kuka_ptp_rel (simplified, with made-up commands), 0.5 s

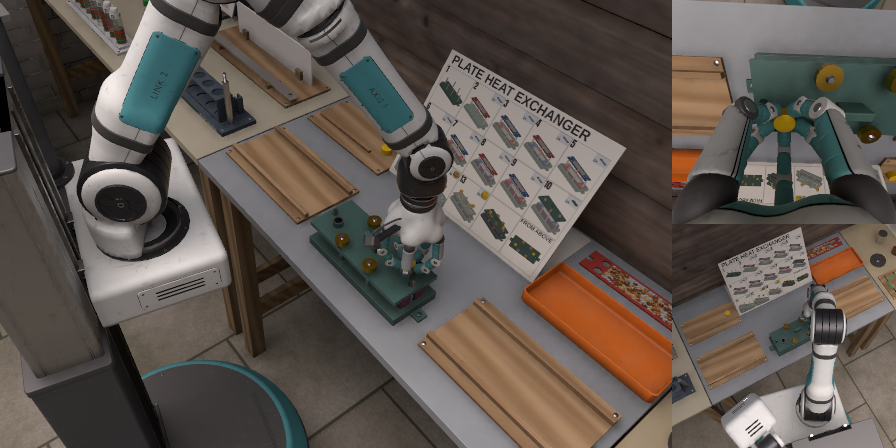R joints 18 22 122 0 36 -68, 477 -137 91, 0 0 -100, 64 77 0, 22, tips 0 -19 147, 18 -6 146, 12 16 146, -11 16 146, -18 -6 146. Torso joints 667. Base. Camera 50 -701 886, 31 63 -71, 90 -43 2

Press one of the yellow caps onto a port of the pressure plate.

PTP_REL {A1 0.04, A2 0.62, A3 0.03, A4 0.00, A5 -0.65, A6 -0.04}
GRIP(6.5)
